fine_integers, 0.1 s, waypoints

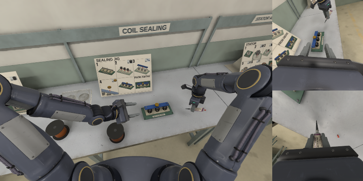R 461 -378 91, -15 -13 -98, 79 -61 -4, 26. L 390 2 195, 42 -77 -47, -90 -29 -32, 50. Base. Head 0 49. Camera 51 -1 740, 66 0 -75, 0 -100 0
46100,-37770,9128,27581,13634,-3057,2603,39029,226,19467,18214,-16085,13649,5027,0,0,0,-5,8517

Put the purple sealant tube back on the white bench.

46172,-38839,8385,28425,14351,24,2371,39102,289,19449,18239,-16077,13599,5027,-21,14,2,-31,8515
